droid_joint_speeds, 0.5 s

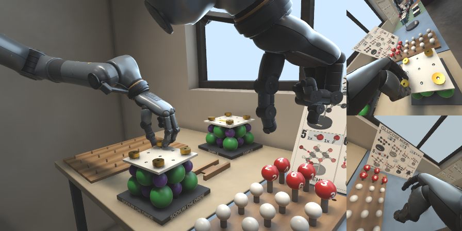R joints 47 111 -71 133 46 -48 86, 502 -400 244, 0 0 -100, 92 -40 0, 40, tips 17 8 124, 27 84 125, 6 44 75, -13 40 67. L joints 51 45 -71 111 49 -48 22, 513 -27 130, -1 0 -100, -53 85 0, 18, tips 17 -30 123, 25 -64 125, 6 -64 125, -13 -40 64. Torso joints 734. Base. Camera 174 -570 329, 57 80 -20, 80 -59 -8

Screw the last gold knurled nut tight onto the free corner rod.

[0.00, 0.00, 0.00, 0.00, 0.00, 0.00, 0.00, 0.59, 0.000, 0.000, 0.000, 0.000, 0.000, 0.000, 0.000, 0.000, 0.000, 0.000, 0.000, 0.000, 0.36, -0.27, 0.10, -0.72, 1.73, -0.49, -2.60, 0.97, 0.000, -0.002, -0.001, 0.000, 0.002, 0.000, 0.000, 0.000, 0.000, 0.000, -0.001, -0.009, 0.000, 0.000, 0.000, 0.000]
